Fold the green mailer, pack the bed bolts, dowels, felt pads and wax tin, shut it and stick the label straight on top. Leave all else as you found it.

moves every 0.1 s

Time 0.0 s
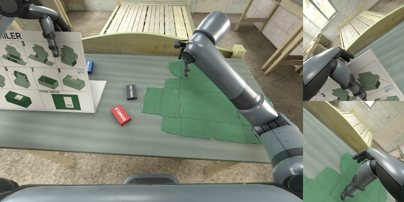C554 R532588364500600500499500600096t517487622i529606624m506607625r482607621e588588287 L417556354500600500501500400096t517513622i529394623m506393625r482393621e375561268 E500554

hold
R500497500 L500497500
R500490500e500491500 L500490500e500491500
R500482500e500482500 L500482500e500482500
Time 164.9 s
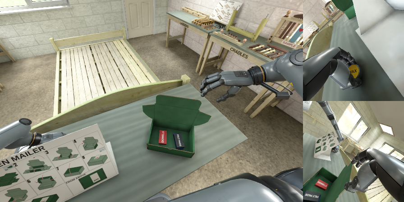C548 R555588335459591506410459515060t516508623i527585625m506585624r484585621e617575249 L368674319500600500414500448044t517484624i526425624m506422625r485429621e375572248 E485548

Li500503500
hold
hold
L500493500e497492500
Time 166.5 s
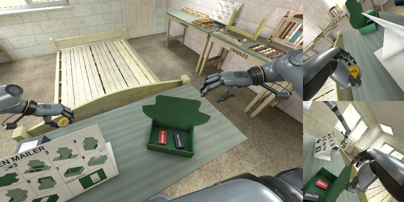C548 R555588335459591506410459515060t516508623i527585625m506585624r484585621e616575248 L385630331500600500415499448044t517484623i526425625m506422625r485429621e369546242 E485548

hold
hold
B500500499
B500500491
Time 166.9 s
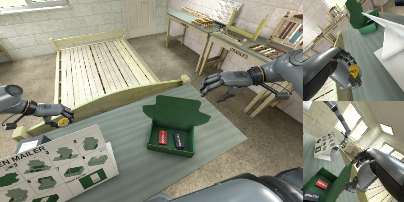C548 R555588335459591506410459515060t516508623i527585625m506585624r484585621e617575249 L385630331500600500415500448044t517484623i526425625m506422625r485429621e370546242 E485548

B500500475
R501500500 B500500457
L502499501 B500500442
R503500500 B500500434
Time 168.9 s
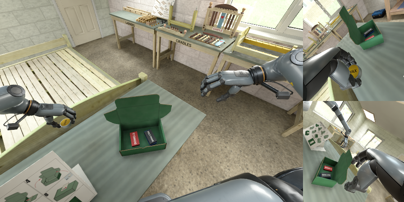C548 R555587335459591506410459515060t516508623i527585625m506585624r484585621e617575248 L392629329500600499413500450044t517484623i526425625m506422625r485429621e370544241 E485548

L551491485500506500500
L551491485500506500500
L551492485501505500500e500492497
L549493486500505499500e501490500
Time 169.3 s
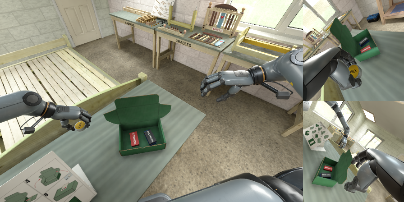C548 R555587335459591506410459515060t516508623i527585625m506585624r484585621e616575249 L413625323499600500410500457044t517484623i526425625m506422625r485429621e369541239 E485548

L549493486500505499500
L550495487500505499500
R500500500 L551499491500506499500
L551505496500506500500
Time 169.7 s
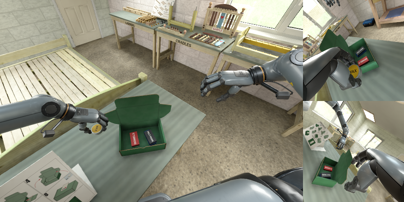C548 R555587335459591506410459515060t516508623i527585625m506585624r484585621e617575249 L435624319500600500406500465044t517484623i526425625m506422625r485429621e370539243 E485548

L549512504500505500500e510509533
L546519511500504499500e514513538
L543524516501503499500e518518540
L540527518501503500500
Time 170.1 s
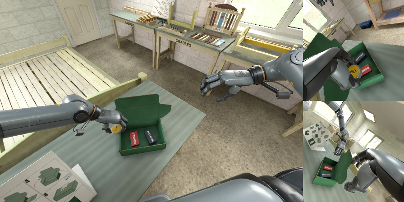C548 R555587335459591506410459515060t516508623i527585625m506585624r484585621e617575249 L452631323500600500405500469044t517484623i526425625m506422625r485429621e376545258 E485548

L537531518501503500500
L532536516500503499500
L524542512
L516547508501501500500e521529517
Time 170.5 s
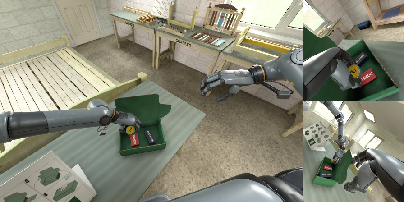C548 R555587335459591506410459515060t516508623i527585625m506585624r484585621e616575249 L466646330500600499404500473044t517484623i526425625m506422625r485429621e386556272 E485548

L507551503e518529511
L501550501e515529505
L499538500e510524501
L498522500e506514500
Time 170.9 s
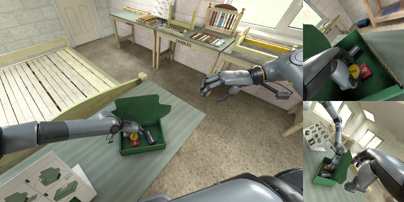C548 R555587335459591506410459515060t516508623i527585625m506585624r484585621e617575248 L468668331500600500403500474044t517484623i526425625m506422625r485429621e393569275 E485548

L498511500t499494500e502506499
hold
L500500500
hold
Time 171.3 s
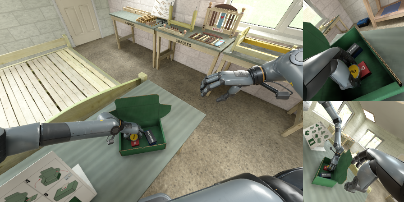C548 R555587335459591506410459515060t516508623i527585625m506585624r484585621e617575249 L468670331500600500403500474044t516484624i526425625m506422625r485429621e394570275 E485548

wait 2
Lt501497500i500502500m500501500
Lt501500500i500501500m500501500
Lt500501500i500499500m500499500r500499500
Lt500502500i500498500m500498500r500498500
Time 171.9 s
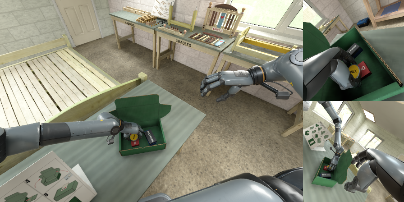C548 R555587335459591506410459515060t516508623i527585625m506585624r484585621e617575249 L468669331500600500403500474046t516485624i526424625m506422625r485429621e394570275 E485548

Lt499502500i500497500m500497500r500497500
Lt500503500i500497500m500497500r500496500
Lt500507500i501491500m500492500r499488500
Lt501512500i501487500m500488500r499486501
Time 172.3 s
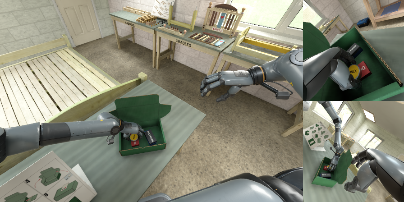C548 R555587335459591506410459515060t516508623i527585625m506585624r484585621e617575249 L468669331500600500403500474054t516489624i527419625m506417625r485423621e394570275 E485548

Lt501511500i501488500r499485500
Lr499490499
hold
hold
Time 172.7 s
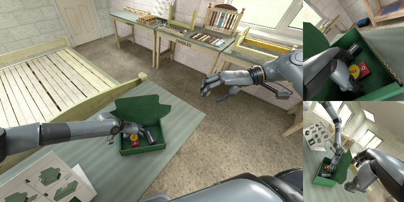C548 R555587335459591506410459515060t516508623i527585625m506585624r484585621e617575249 L468669331500600500403500474076t517500624i528407625m506407625r483407621e394570275 E485548

hold
L500499499
R497511502500498500500
R493532506500495500500
R490548510500494500500 L500502501
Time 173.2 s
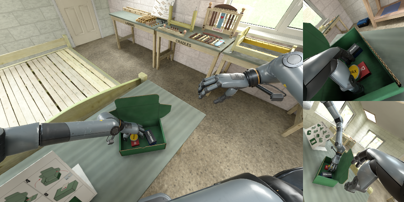C548 R554594336459591504410459512060t516508623i527585625m506585624r484585621e616576251 L468669331500600500403500474076t517500624i528407625m506407625r483407621e394570275 E485548

R489553511500493500500e495510515 L500505501
R489553511501493500500e493512517 L500508499
R490552510501494499500e491515518 L500508498
R489551509501494499500e488517519 L500507498
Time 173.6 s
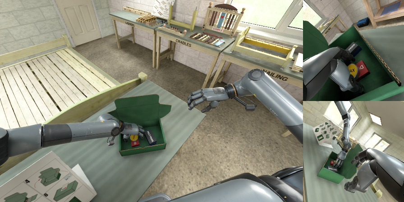C548 R549617340459591500409459502060t516508623i527585625m506585624r484585621e613582258 L468672330500600500403500474076t517500624i528407625m506407625r483407621e395572275 E485548

R489552510501494500500e485519520 L500507499
R489552510501494500500 L500508499
R489552510500494499500 L501509499
R492540508500496499500 L500507499
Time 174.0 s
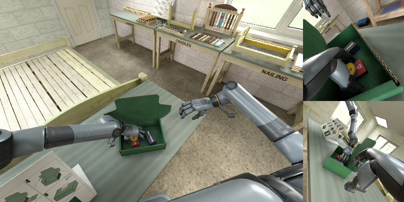C548 R544640344459591497409459493060t516508623i527585625m506585624r484585621e605591267 L469675330500600500403500474076t517501624i528407625m506409624r483407621e396574275 E485548

R496519504 Lt500499500
Lt500498500m500497501
hold
hold
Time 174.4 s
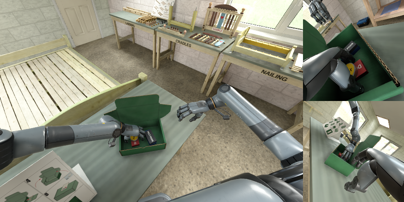C548 R543645345460591497409459492060t516508623i527585625m506585624r484585621e603593269 L469675331500600501403500474077t517501623i528407625m506409624r483407621e396574275 E485548

Lt500497500m500497501
Lm500496501
R500501503
hold
Lm500496501
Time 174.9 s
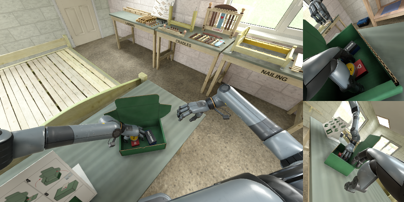C548 R543645346460591497409460492060t516508623i527585625m506585624r484585621e603593270 L468675331500600501403501474076t517500623i528407625m506408624r483407621e396574275 E485548

hold
Lt501497501
R500500503 Lm500495501
R497502520500499502500 L500508499t501496501
R493505540500498503500 L500510499
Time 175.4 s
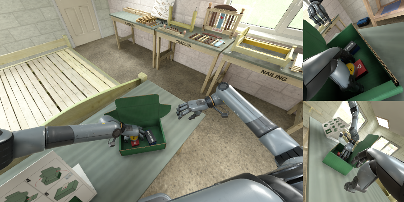C548 R542645352458591497410458491060t516508623i527585625m506585624r484585621e601594273 L468675331500600501404500474076t517500624i528407625m506408624r483407621e396574276 E485548

R488506552503499503500
R485506553506500502500 L499511499t501496500m500494501
R475506536508500501500
R463507513508499501500 Lm500493501
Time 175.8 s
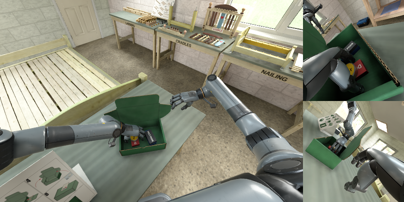C548 R534648369455589503411456486060t516508623i527585625m506585624r484585621e588596289 L469675331500600501403501474077t517501623i528407625m506409624r483407621e396574275 E485548

R471508485e505510483 L499510498t500495501
R490507462502500500500e523507464 Lt500494501m500493501
R497505455498499498500 Lm500493501
R491501459495497496500 Lm500492501
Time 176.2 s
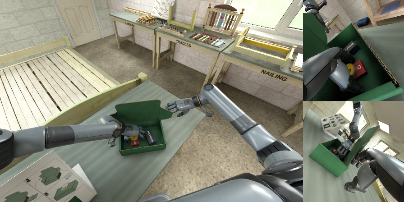C548 R527649354457590504411458485059t516508623i527582625m506585624r484585621e593599279 L468675331500600501403500474077t516500623i528407625m506407624r483407621e395574276 E485548

R480497465493497495500
R473494470492500494500i500504500 L497510500
R471495471494504494500 Lt502494501
R472497471497508495500m500505501 Lm500497502
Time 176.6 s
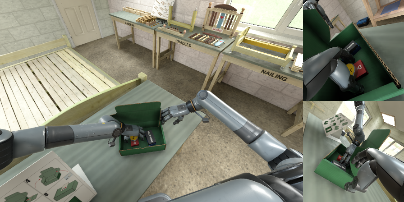C548 R518647340465593497407464492059t516508623i527585625m506583624r484581621e598598272 L468675331500600501403500474078t517501624i528407625m506405624r483407621e395574275 E485548

R466498486499508496500i500499500m500505501 Lt501495500i500499499m500496501
R462497511501507496500i500499500m500502500r500505500 Lt500493501i500501500m500500501
R464500526500508496500r500505500 L499511498t500491501i500503501m500503500
R472504528500509495500r500505500 Lt500492501i500503501
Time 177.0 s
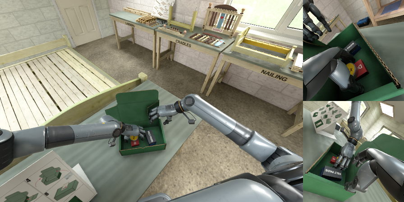C548 R505647342469595500405469502061t516508623i527585625m506586625r484584621e595600275 L469675331500600501404501474078t517501623i528408625m506405624r483407621e396574276 E485548

R484503519m500499500r500504500 Lt500493501i500502500
R494501507500502499500 Lt500491501i500502500
R504499489500503498500 L499510497
R511496472500504496500
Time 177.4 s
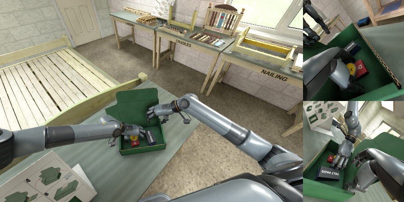C548 R502647344473596502404473508060t516508623i527585625m506585625r484586621e593600276 L469675331500600501404500473078t517501624i528409625m506405624r483407621e396574276 E485548

R515494462500504496500r500502500
R515494460499504496500
R510497473499503497500
Rr500499500
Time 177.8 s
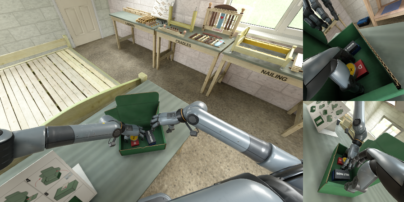C548 R507644329479598504403479513060t516508623i527585625m506585625r484588621e603596264 L468675332500600501404500473078t517501624i528409625m506405624r483407621e396574276 E485548

R500501501r500498500
hold
Rr500498500
Lt500492501
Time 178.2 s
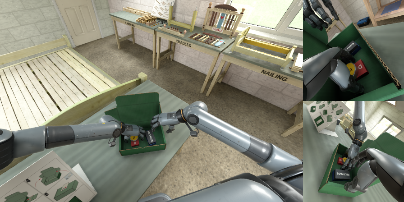C548 R508644329479598503403479513060t516508623i527585625m506585625r484586621e603596264 L469675331500600501404500473078t517501624i528409625m506405624r483407621e396574276 E485548

hold
R500502502
hold
R500501501
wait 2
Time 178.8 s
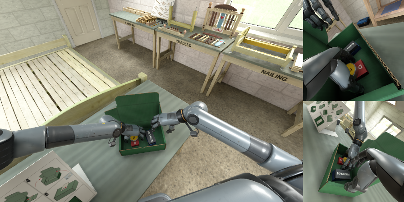C548 R508645329479598503403479513060t516508623i527585625m506585625r484585621e603596263 L469675331500600501404500473078t517501624i528409625m506406624r483407621e396574276 E485548

Rt500496500i500504500m500505500r500504500 L498489498
Rt500491500i501510500m500510500r499510500 L498467497e487477499
R499500501t501488500i501512500m500512500r499512500 L497451499501499499500t500503499i500497499m500501500e481466496
L492450494500498498500m500499500e478468489
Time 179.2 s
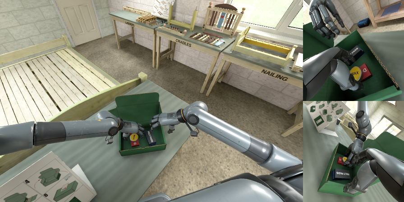C548 R508645328479598503403479513078t516500623i528594625m506594625r483594621e603596262 L468663329500600501404500473070t517495624i528410625m506408625r483407621e391565274 E485548

L488462491500497497500e479476485
Rt500499500 L491482494t500502500
L497498498500500499500
hold
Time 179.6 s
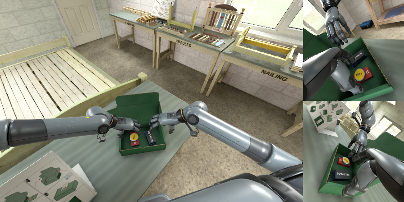C548 R508644328479598503403479513086t517495623i528597625m506598625r483598621e603596263 L465653328503600501404503471076t517500624i528407624m506407625r483407621e385559270 E485548

hold
hold
hold
R500499498 L490489493501498498500
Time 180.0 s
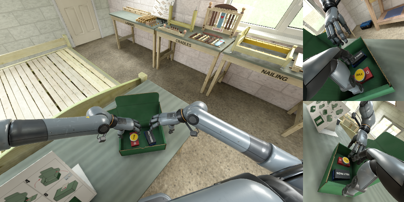C548 R508645328479598503403479513086t517495623i528597625m506598625r483598621e603596263 L465653328503600501404503471076t517500624i528407624m506407625r483407621e385559270 E485548

R498500497500500499500 L479479489502496495500
R483505492501497494500 L466479489502496493500
R469513487502493489500 L456486491502498492500
R468523489502491488500 L449494497502501491500
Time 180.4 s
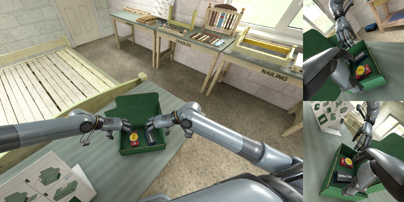C548 R501647325487599504401487508086t517495623i528597625m506598625r483598621e599598268 L452645323512599505407513467076t517500624i528407624m506407625r483407621e375555256 E485548

R476531493501491489500 L446500503502503491500
R488537496500491492500 L447501504502505491500
R497538498500492495500 L448501503502505492500e496513482
R501525499500495498500 L449501503502504492500e499511491
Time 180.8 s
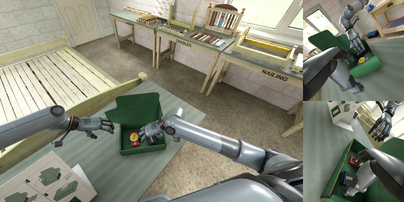C548 R496660323499600503400499496086t517495623i528597625m506598625r483598621e591603274 L433644324524597507407525472076t517500624i528407624m506407625r483407621e372562243 E485548

L452501503502504492500e501511495
L470501502501503495500
L489501501
hold
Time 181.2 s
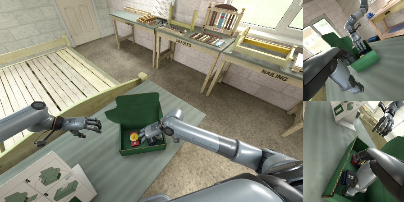C548 R496664323500600503400500493086t517495623i528597625m506598625r483598621e591604274 L417644325534594508409535477076t517500624i528407624m506407625r483407621e372565243 E485548

R501500500
hold
hold
R499500499
